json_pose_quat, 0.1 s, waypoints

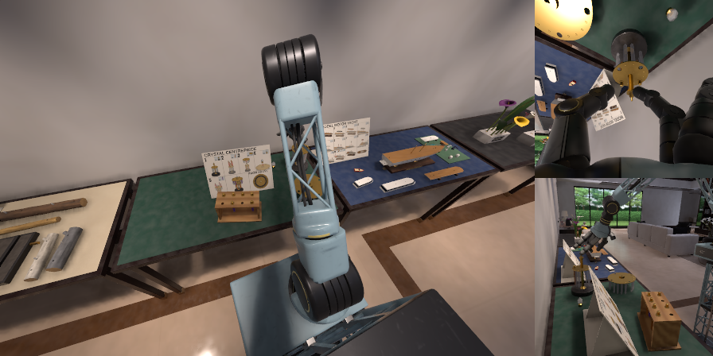R 776 -331 314, 21 -40 -89, 91 41 3, 30, tips 0 -28 176, 30 124 158, 0 26 178, -30 124 158. Base. Head -22 48. Camera 13 173 963, 62 -25 -74, -38 -93 0
{"arm": {"position": [0.776, -0.331, 0.314], "rotation": [0.200, 0.529, 0.817, -0.114], "gripper": 0.030, "thumb": [0.000, -0.028, 0.176], "index": [0.030, 0.124, 0.158], "middle": [0.000, 0.026, 0.178], "ring": [-0.030, 0.124, 0.158]}, "base": [0.000, 0.000, 0.000], "head": [-0.385, 0.837]}

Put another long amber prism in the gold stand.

{"arm": {"position": [0.736, -0.244, 0.296], "rotation": [0.201, 0.402, 0.890, -0.079], "thumb": [0.000, -0.027, 0.176]}, "base": [0.000, 0.000, 0.001], "head": [-0.382, 0.837]}
